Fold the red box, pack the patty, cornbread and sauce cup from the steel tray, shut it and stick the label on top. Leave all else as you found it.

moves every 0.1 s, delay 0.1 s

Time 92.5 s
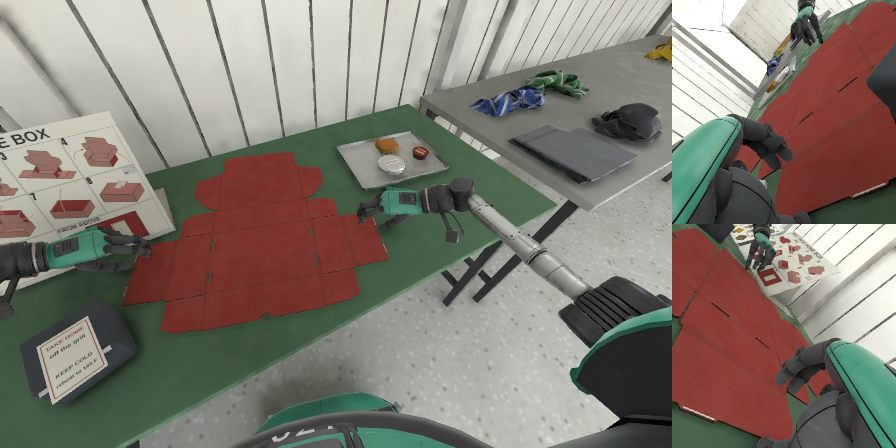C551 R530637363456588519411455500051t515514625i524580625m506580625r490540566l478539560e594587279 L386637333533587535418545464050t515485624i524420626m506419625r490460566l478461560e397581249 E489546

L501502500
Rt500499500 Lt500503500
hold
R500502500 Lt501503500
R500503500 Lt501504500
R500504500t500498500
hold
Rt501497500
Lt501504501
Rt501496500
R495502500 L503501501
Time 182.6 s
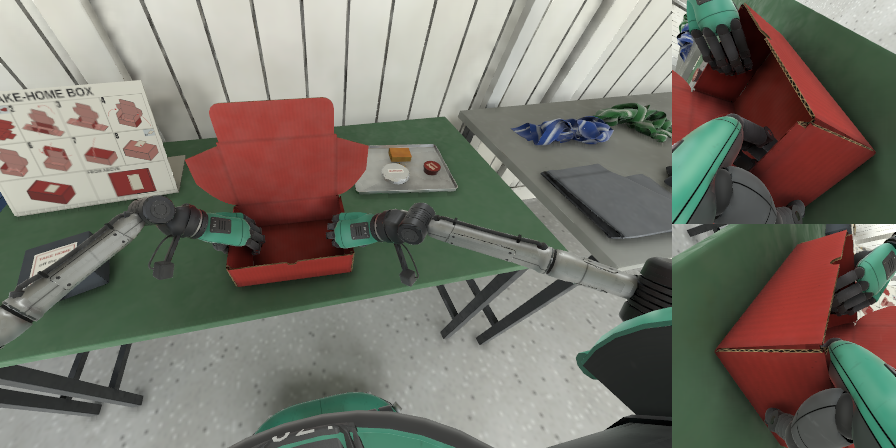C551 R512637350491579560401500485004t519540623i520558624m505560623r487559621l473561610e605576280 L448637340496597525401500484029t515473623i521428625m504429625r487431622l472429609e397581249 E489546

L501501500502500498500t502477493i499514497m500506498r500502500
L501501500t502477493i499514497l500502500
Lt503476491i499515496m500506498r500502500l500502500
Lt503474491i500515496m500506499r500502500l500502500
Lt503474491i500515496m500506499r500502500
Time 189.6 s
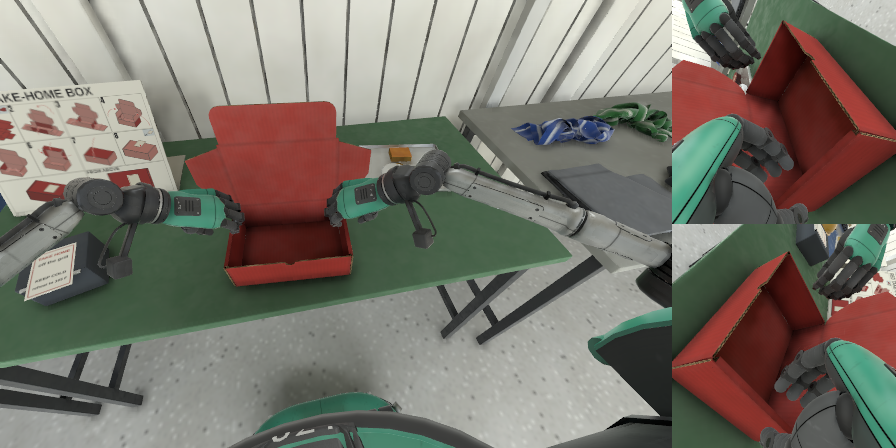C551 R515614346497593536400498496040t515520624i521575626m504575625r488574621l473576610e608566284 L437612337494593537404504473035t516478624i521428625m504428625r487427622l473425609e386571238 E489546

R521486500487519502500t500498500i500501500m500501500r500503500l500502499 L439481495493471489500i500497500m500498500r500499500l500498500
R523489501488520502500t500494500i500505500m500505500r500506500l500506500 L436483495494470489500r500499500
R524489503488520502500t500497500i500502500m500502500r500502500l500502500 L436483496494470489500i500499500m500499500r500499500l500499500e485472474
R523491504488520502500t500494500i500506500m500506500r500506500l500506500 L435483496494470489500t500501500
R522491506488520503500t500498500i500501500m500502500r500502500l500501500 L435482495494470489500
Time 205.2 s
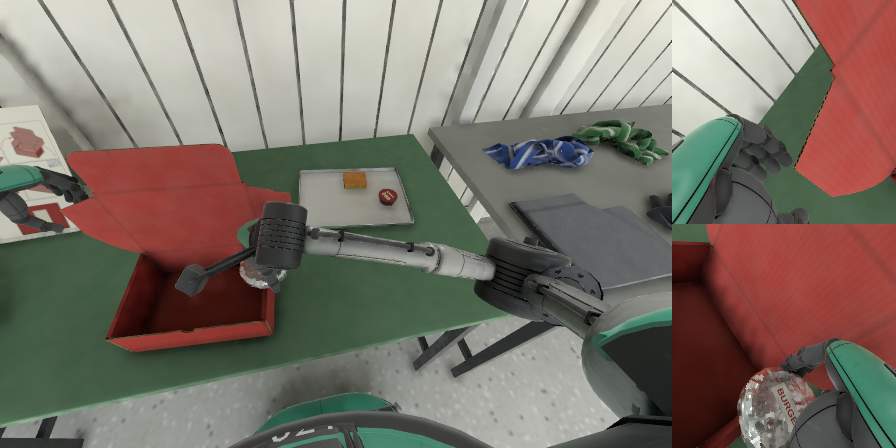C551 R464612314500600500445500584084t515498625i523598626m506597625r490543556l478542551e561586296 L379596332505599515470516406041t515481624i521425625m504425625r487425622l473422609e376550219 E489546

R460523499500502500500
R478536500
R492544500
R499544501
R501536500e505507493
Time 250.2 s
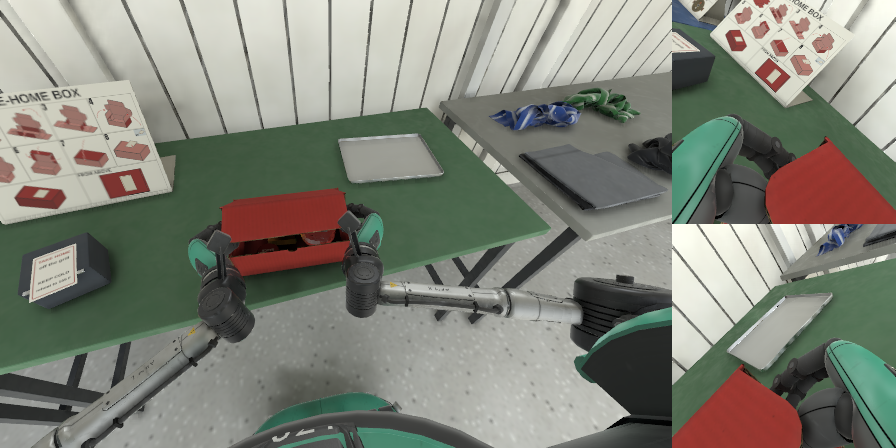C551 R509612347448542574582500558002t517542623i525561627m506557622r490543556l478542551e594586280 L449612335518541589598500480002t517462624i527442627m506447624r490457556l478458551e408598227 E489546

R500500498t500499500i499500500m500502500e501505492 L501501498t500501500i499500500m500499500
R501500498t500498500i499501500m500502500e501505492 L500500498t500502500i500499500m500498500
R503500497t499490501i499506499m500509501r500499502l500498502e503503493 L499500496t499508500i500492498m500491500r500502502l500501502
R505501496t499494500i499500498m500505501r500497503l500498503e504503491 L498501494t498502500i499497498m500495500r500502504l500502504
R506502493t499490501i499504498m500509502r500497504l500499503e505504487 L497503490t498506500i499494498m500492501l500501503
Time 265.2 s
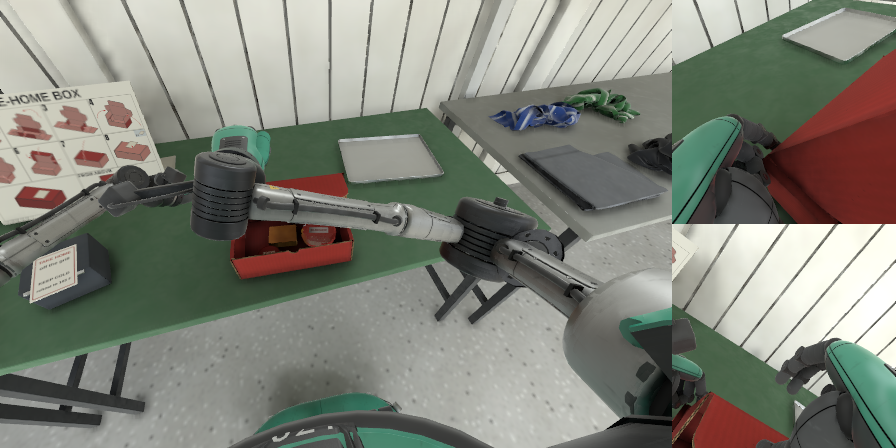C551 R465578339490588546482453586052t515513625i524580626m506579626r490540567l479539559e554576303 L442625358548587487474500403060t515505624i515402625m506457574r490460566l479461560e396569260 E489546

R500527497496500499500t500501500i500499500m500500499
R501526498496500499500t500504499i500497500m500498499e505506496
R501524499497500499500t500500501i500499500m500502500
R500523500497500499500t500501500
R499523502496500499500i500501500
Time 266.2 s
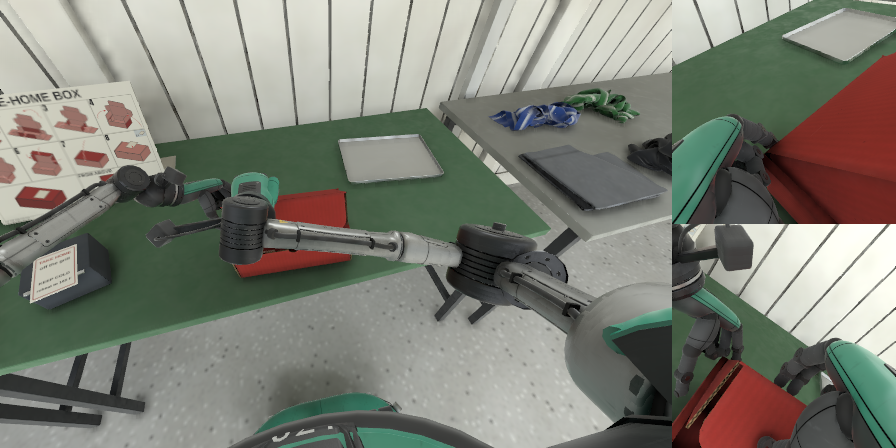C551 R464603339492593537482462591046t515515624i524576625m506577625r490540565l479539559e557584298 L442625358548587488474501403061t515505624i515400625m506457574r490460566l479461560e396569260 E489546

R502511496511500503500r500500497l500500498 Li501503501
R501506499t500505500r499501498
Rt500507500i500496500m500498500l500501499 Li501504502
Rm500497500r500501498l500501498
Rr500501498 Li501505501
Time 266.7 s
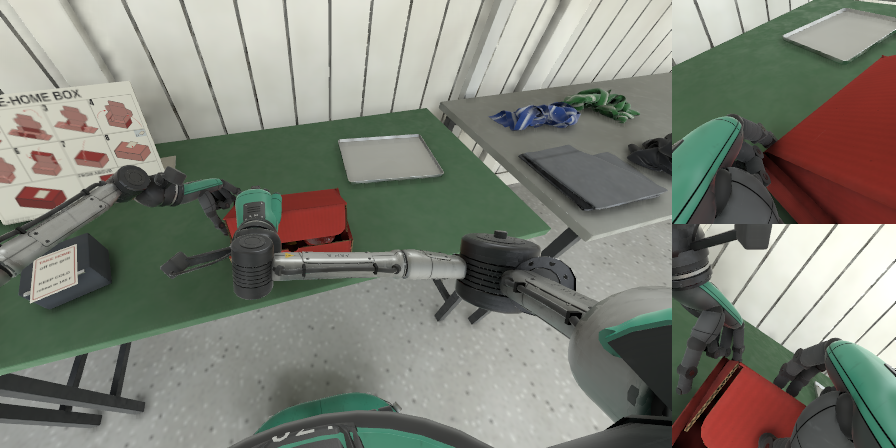C551 R465606338490587548483451586042t515518624i524575625m506575625r490541561l479540556e559585297 L442625358548587488474501403062t515505624i515399625m506457574r490460566l479461560e396569260 E489546

Rt500506500i499498500m500499500r500501498l500501498 Li501506501
R500503501505500501500t500508499 Li501506501
R501506500511500502500l501500500
R501511498514501502500m500499500r500500501 Li501506501
R501514497513501502500t501506499i500498499 Li501506502
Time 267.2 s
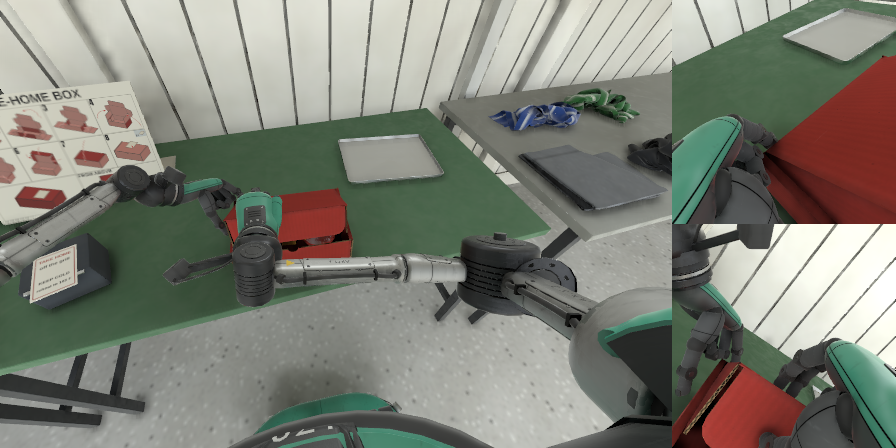C551 R465608338488582556483443581040t515519624i523574626m506574625r490542559l479541554e560586296 L442625358548587488474501403061t515505624i515400625m506457574r490460566l479461560e396569260 E489546

R502515496511500502500t500502500i500499500
R502514495508500502500t500499500i501500500m500501500r500499502l500499502 Li501507502
R502512496501500500500t500504500i500498500m500499500r500499506l500499505
R501508497491500498500t500508499i500496500m500497500r500499503l500499503
R501504499489500498500t500510499r499500500l501500500e500498503 Li500507501
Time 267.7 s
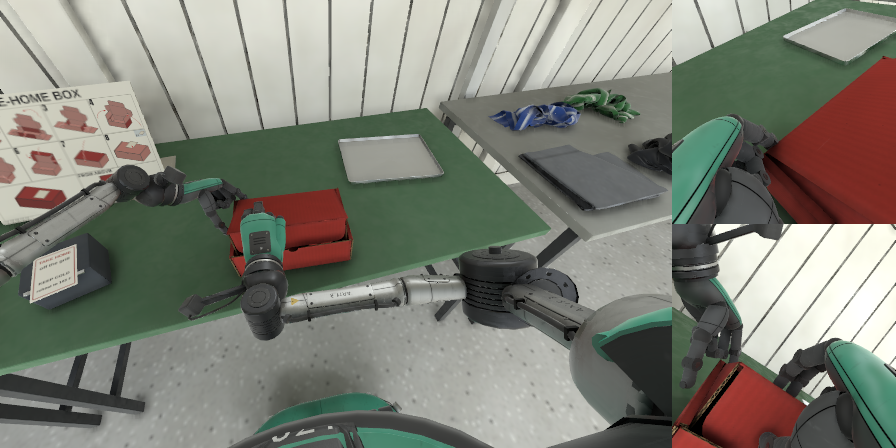C551 R465614336487576564485435574041t515518624i524574625m506575625r490541564l479539557e561589293 L442625359548587488474501403061t515505624i515401626m506457574r490460566l479461560e396569260 E489546

Rr500500497l500501498
hold
Rt501508499r500501498l500501498
Rt501507499
R500501501498500499500t500504500i500499500m500499500r500500499
R500500500495500499500t499500500i500501500m500501500r500499501l500500501
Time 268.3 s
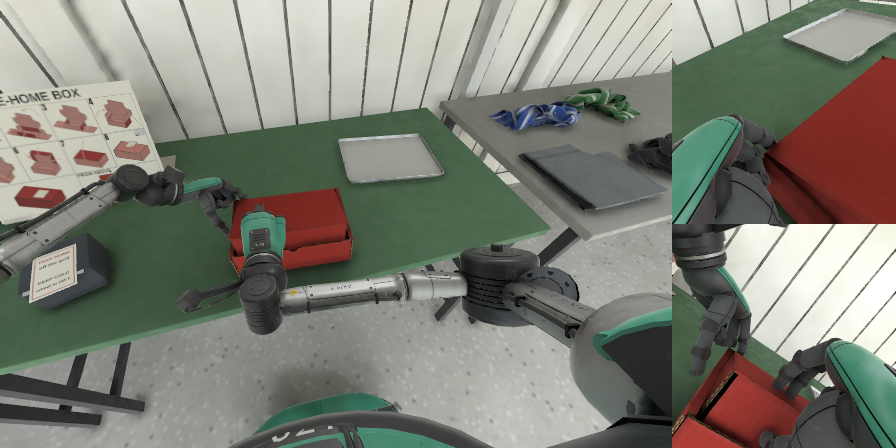C551 R465615335488581558484441579039t515519625i524573626m506574625r490541561l478541555e561588294 L442625358548587488474501403060t515505624i515402625m506457574r490460566l479461560e396569260 E489546

R500500500493500498500t500499500 Li501506501
R500500501492500498500t500502500
R500500500492500498500t500501500
R501500499492500498500i500501500m500501500
R501501498491500498500t500495500i500508500m500507500r500500501l500499501 Li501504501
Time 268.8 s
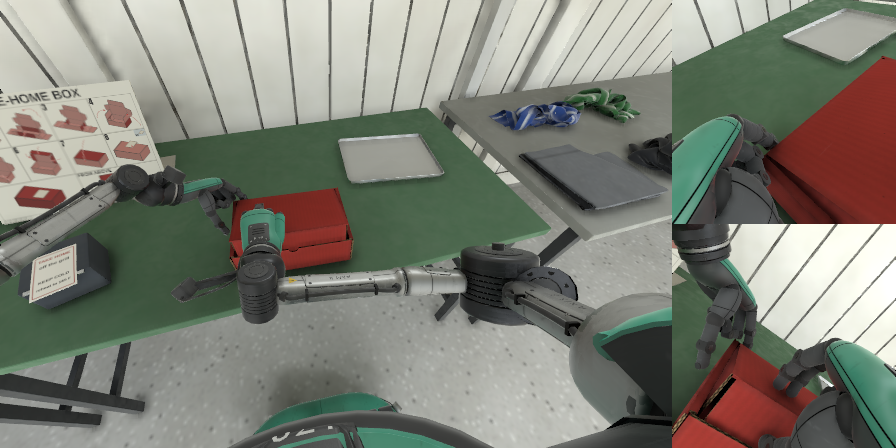C551 R465615334490588547482452586043t514517625i524574626m506576625r490540562l478540556e560588294 L442625358548587488474501403059t515505624i515404626m506457574r490460566l479461560e396569260 E489546

R501502497490500498500t500497500m500506500r500500502l500500501 Li501503501
R500504496489500498500t501495499i500508499m500506500l500500501 Li501501501
R500505496488500498500t501493500i500510499m500508500r500500502l501499502e497498502
R500508496486500497500i500507500m500508500r500500502l501499502e497497502 Li500501500
R501511497485500497500t500496500i500502500r500500502l501499502 Li500501500
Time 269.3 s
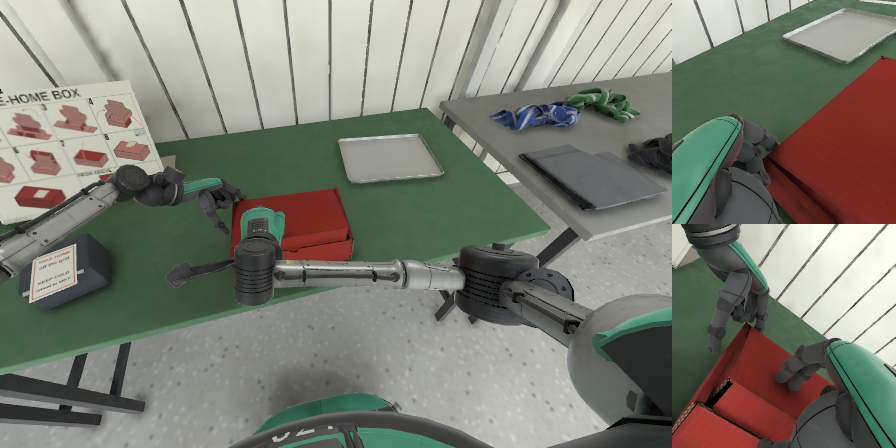C551 R466617332494595530481470593062t515510625i524587625m506587625r490540564l478539558e559587295 L442625358548587488474501403059t515505624i516404626m506457574r490460566l479461560e396569260 E489546

R501512498488500498500i500498500 Li499500500
R500511499494500499500 Li500499500
R500508500m500499500
Rm500498500
Rm501497500 Li500499499
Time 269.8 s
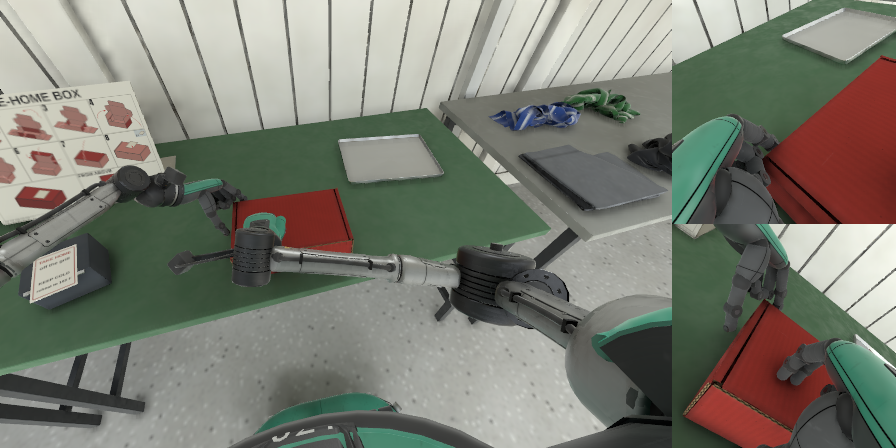C551 R466622331496599517481483597066t515508624i524587625m506592625r490540566l479539559e558588294 L442625358548587487474500403060t515505624i515403626m506457574r490460566l479461560e396569260 E489546

Rm501496501
R500500500499500500500m501495501
R502490501m500494501 L493496503500499500500i500499500
R505475503i500499500m500498500 L483490509499498500500t500498500i500501500
R513471510500492499500t500502500i500497500m500496500 L475484508499497500500t500496501i500505501
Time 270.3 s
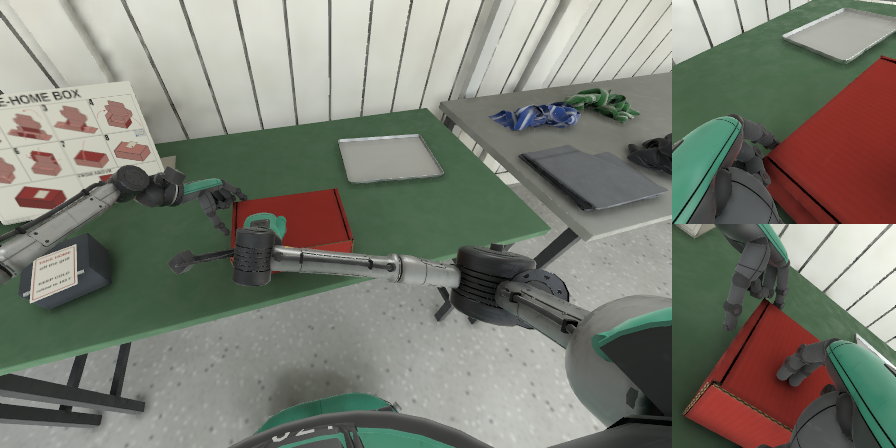C551 R466621331497599516481484597065t515508624i524587625m507588626r490540566l479539559e558588294 L441625359548587488474500403060t515505624i515402625m506457574r490460566l479461560e396569260 E489546

R524481517499481498500t500503500m500498499 L473481502t500491501i500509501m500500499r500500498l500500499
R534490523498473497500t500508500i500496500m500496499r500500498l500500498e554478508 L471481495t500496500i500504500m500500501r499500500l501500500
R539493527497469497500t500504500i500496500m500496500r500500501l500500501e559472505 L472480490t500497500i500502500m499500500
R542493529497468497500t500504500i500495500m500495500r500500501l500500501 L473482486502496503500t500501499m500500501r500500501l500500501
R542493529497468497500t500499500i500499500m500499500 L475487481506490508500t500499500i500501500
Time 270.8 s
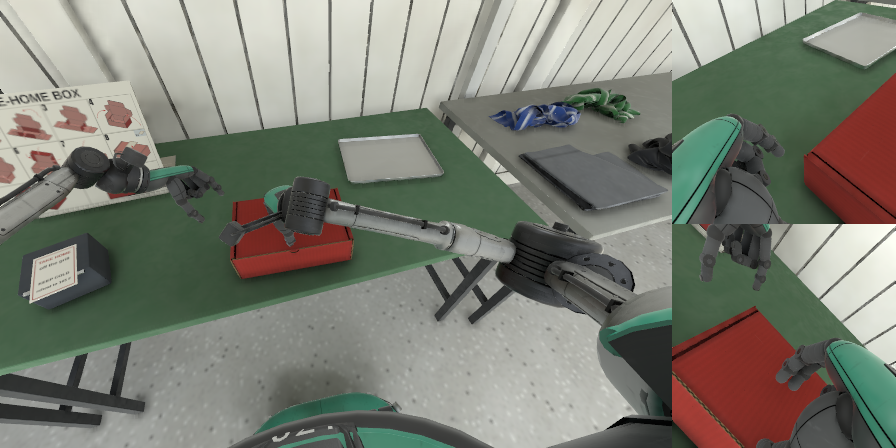C551 R481612341496599511444489582053t515513625i524582625m507582625r490540565l479539559e583576298 L426615358548587489478500403051t515498625i515408626m506457574r490460566l479461559e390564255 E489546

R542493528498469497500t500504500i500498500m500499500r500500499l500500499 L478491476509485512500t500495500i500505500m500500499r500500499l500500499
R541493529498470498500t500502500i500497500m500498500r500500499l501500500 L481493471511481514500t500497500i500501500m500499500r500499500l501500500
R540494528497471498500t500504500i500495500m500495500r500501500 L484494469511480514500t500496500i500503500m500499500r500500501
R537494528497472498500t500504500i500495500r500500501 L486496470511481514500t500496500i500503500m500500501r500500501
R536494527498473498500t500504500i500496500m500495500 L486497471510482514500t500496500
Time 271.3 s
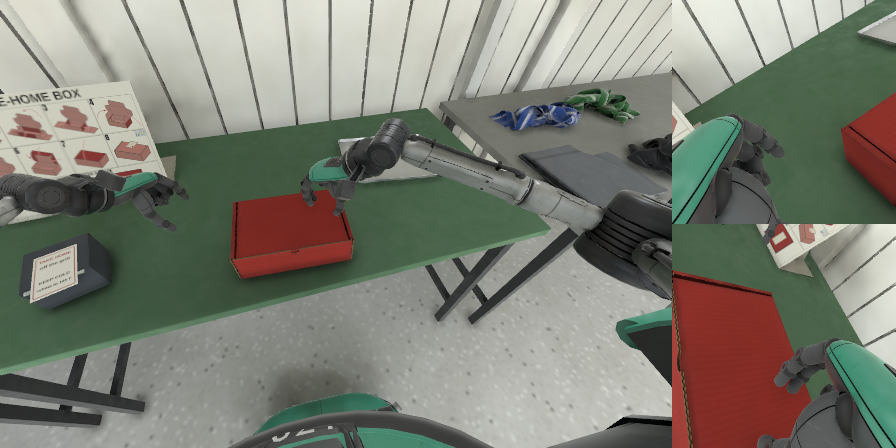C551 R503609355498600504409496542045t515517625i524577625m507578625r490540566l479539560e595564298 L414611346526595516506515401045t515494625i515412626m506456574r490460566l479461560e378554232 E489546

R536495527498473498500t500504500i500495500m500496500 L484498471510481514500t500496500i500503500
R535495525498473498500t500504500i500496500m500496500 L483498471511480514500t500497500i500503500
R528495520498478498500t500501500i500499500m500499500 L482499470512479516500t500497500i500503500
R520496514499485498500t500505499i500499500m500498500r500500499l500500499 L479501468513479517500t500497500i500504500
R511499507500492499500t500501500l499500500 L473504463517482515500t500497500i500504500
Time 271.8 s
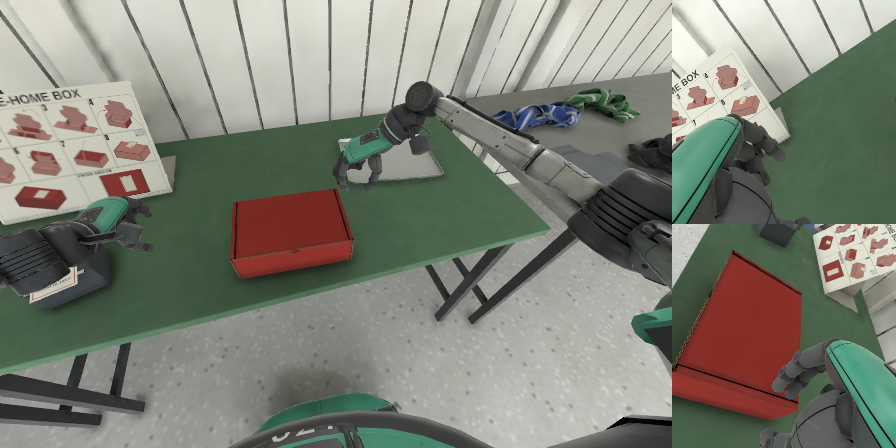C551 R519606367500600500400500500035t515521625i524571625m507573625r490540566l479539560e590561302 L405610331492592538531539413037t515489625i515417626m506456575r490460566l479461560e376550218 E489546

Rt500503500 L468508457521488514500t500497500i500504500
Rt500507499i499496500m500497500r500500498l500500499 L465512453523492514500t500497500i500505500
R499499499500500499500t500501500i500500501m499500500r500500501l501500500 L463516452524494514500t500495500i500505500
Rt499498500i500500501m500499500r500500501 L462519452524494513500t500491500i500506500
Ri500501500 L463519454524494513500t500496500i500506500
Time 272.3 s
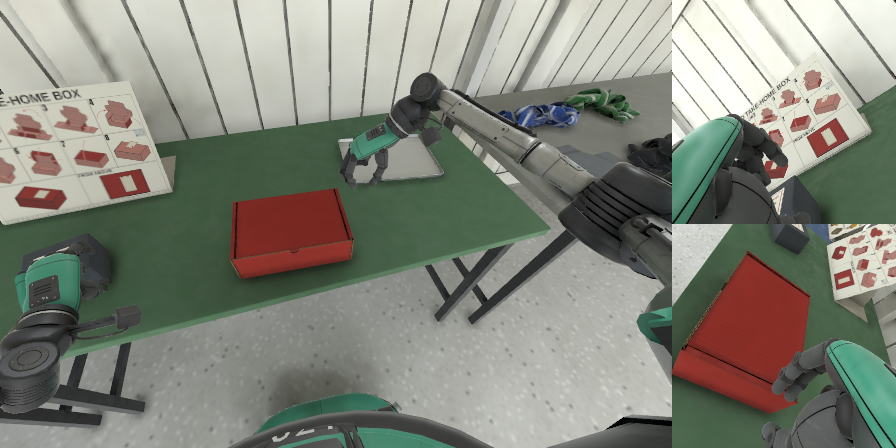C551 R521606368501600500400501496028t515527624i523570626m506570625r490540565l479539559e589561303 L387614309463566566531575442028t515484625i515424626m506456575r490460566l479461560e376546210 E489546

Rt500498500 L470516462520495511500t500496500i500506500
L478512473514496508500t500499500i500503500
R501500500 L487507485508497505500t500494499i500507499m500500499r500500499l500500499
Lt500497500i500501500l499500500
Ll499500500
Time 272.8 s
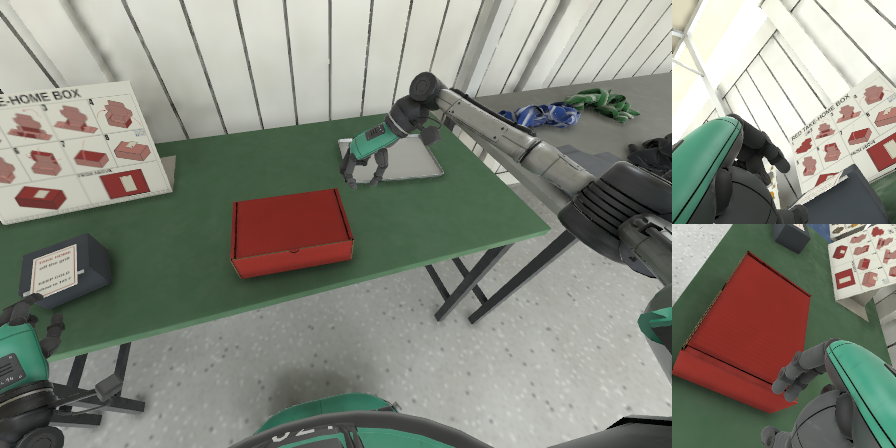C551 R521606368501600500400501496031t515524624i523570625m507570625r490540566l479539560e589561303 L376619295452541578522591466017t515476624i516432625m506457574r490460566l479461559e377553210 E489546

Ll500500501
Lm500500501r500500501l501500500
hold
L499499500
hold
L499499500
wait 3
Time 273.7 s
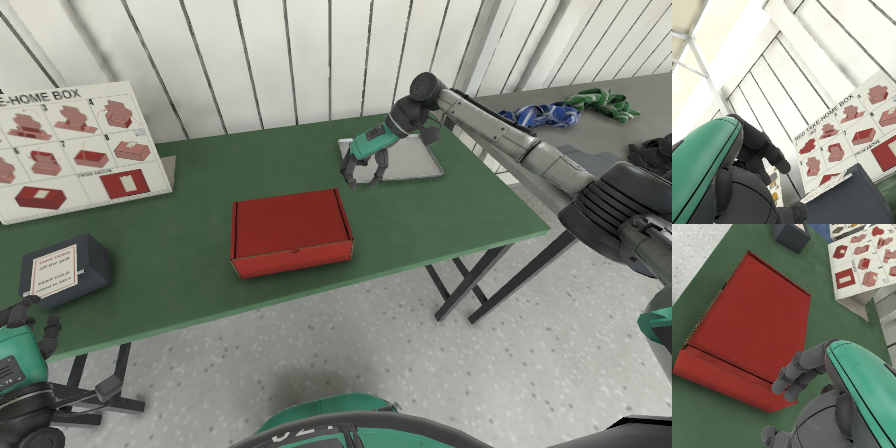C551 R521606368501600500400501496031t515524624i523570625m507570625r490540566l479539560e589561303 L375619295451541577522591466017t515476625i516431626m506457575r490460566l479461560e377553210 E489546

L495507507500499500500t500497499i500504499
L491513514t500493498i500508498m500500498r500500498l500500499
L489514518t500499500i500502500m500500499r500500499l500499500e503515510
L490511517t500496499i500504499l500500499
L490506516t501492498i501507498m500500497r500499498l500500498
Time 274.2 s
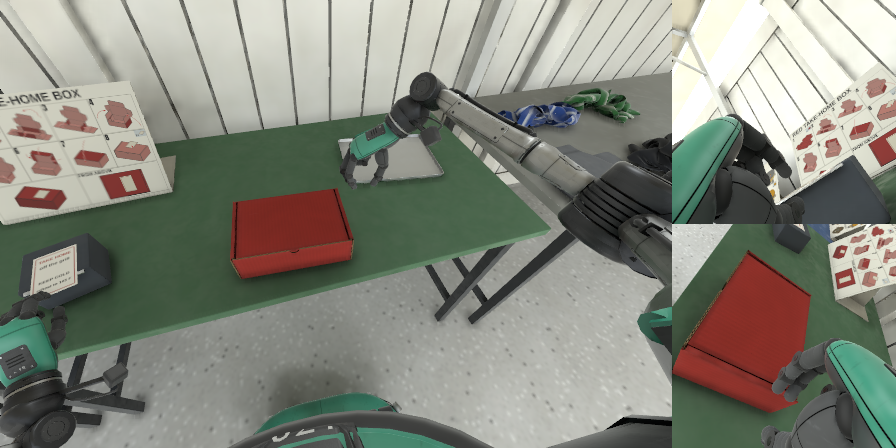C551 R521606368501600500400501496031t515524624i523570625m507570625r490540566l479539560e589561303 L371623301451541577522591466011t515472624i516435625m506457573r490460565l479461559e378558212 E489546

L491503513t500500501i499499500m500500501r500500501l500500501
L491501513t500501501i500499501r500500501l500500501
L492500512t500497500i500503500m500499500r500500499l500500499
L495500508t500502501i500498501m500500501r500500501l501500500
Lm500500501r500500501
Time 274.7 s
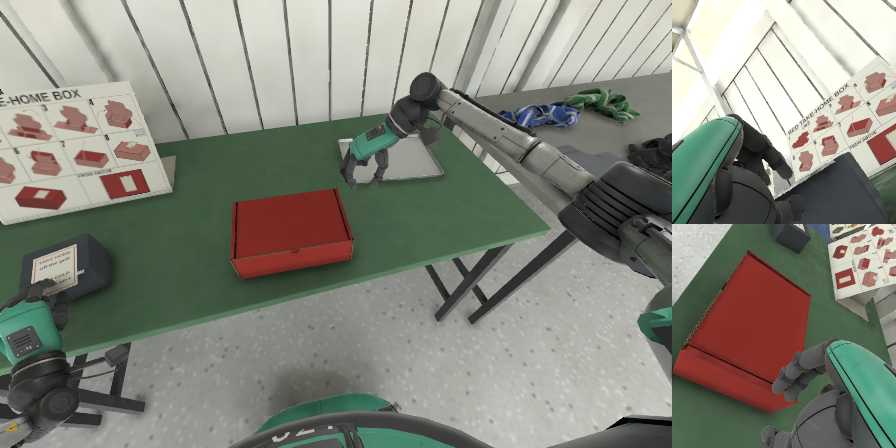C551 R521606368501600500400501496031t515524624i523570625m507570625r490540566l479539560e589561303 L367625308451541577523591466005t516468624i516439625m506456573r490460565l478461558e379561215 E489546

Lt499504501i499495501l500500501
L500499499t500497500i500502500
Lt500494500i500505500
Lt500494500i500505500
Lt499495500i500505500
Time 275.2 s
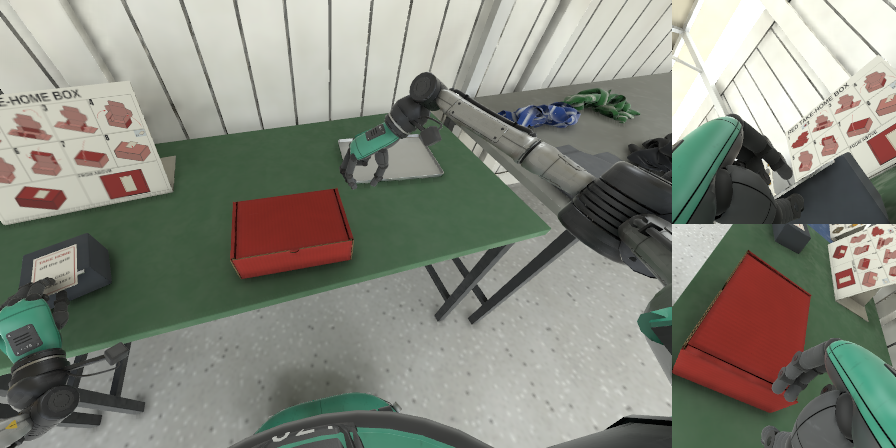C551 R521606368501600500400501496031t515524624i523570625m507570625r490540566l479539560e589561303 L367625308451541577523591466004t515467625i516439626m506457574r490460566l478461559e379561215 E489546

Lt500495500i501506500
Lt500495500i501506500
Lt500495500i501506500
Lt500495500i500506500
Lt500497498i500504498
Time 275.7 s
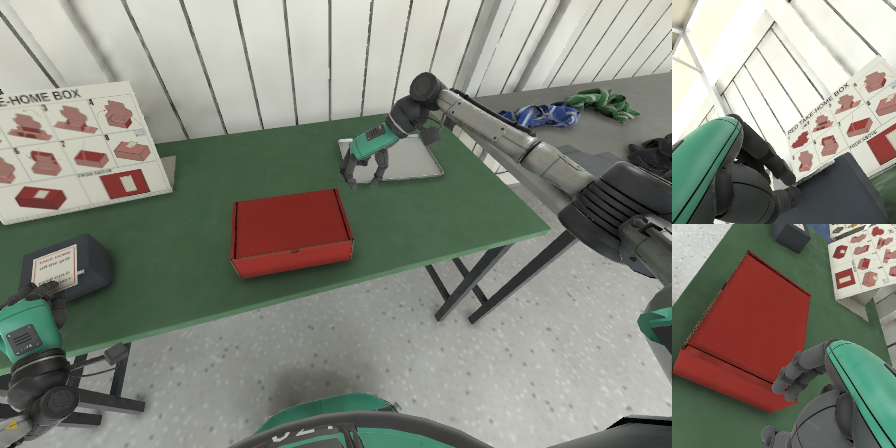C551 R521606368501600500400501496031t515524624i523570625m507570625r490540566l479539560e589561303 L367625308451541577523591466000t515461625i516445626m506457574r490460566l478461559e379561215 E489546

Lt501492496i502509496m500500498r500500498l501500498
Lt502486494i503513494m500500497r500500497
Lt501485494i502512494m500500497l501499497
Lt501486495m500500497r500500497
L501500499t501488496i502514494m500500497r500500497l501500498
